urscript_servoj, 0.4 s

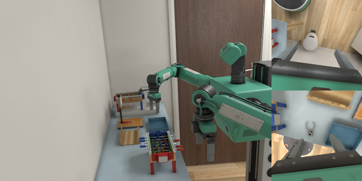R joints 113 65 -103 121 -77 86 34, 482 -296 960, 5 9 -99, 35 -93 -7, 74. L joints 157 80 -129 120 113 -109 40, 395 435 1072, 0 0 -100, 0 100 0, 110. Torso joints 522. Base. Camera 665 1195 1550, -4 -96 -28, -99 7 -9
servoj([1.9785, 1.1429, -1.7989, 2.1161, -1.3443, 1.5047, 0.5983]) # right
rq_move(83) # right
servoj([2.7456, 1.4037, -2.2493, 2.0893, 1.9681, -1.9047, 0.6911]) # left
rq_move(0) # left
set_torso([0.522])
set_base([0.000, 0.000, 0.0000])

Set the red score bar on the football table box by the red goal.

servoj([2.0384, 1.3460, -1.8343, 2.0301, -1.3451, 1.6217, 0.9379]) # right
servoj([2.7448, 1.4028, -2.2497, 2.0889, 1.9675, -1.9043, 0.6909]) # left
set_base([0.000, 0.000, 0.0002])
